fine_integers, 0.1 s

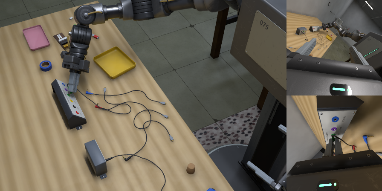R 644 -431 71, 49 61 -62, -63 -24 -74, 7. L 344 233 343, 21 -98 -7, -88 -21 43, 110. Camera 854 529 1111, -31 -58 -75, -88 47 0
64386,-43116,7139,-19552,11053,-1777,652,34416,23325,34313,15614,-7692,10017,11000

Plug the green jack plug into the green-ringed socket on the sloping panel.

64918,-43179,6727,-19548,11081,-1813,0,34472,23302,34305,15620,-7689,10016,11000
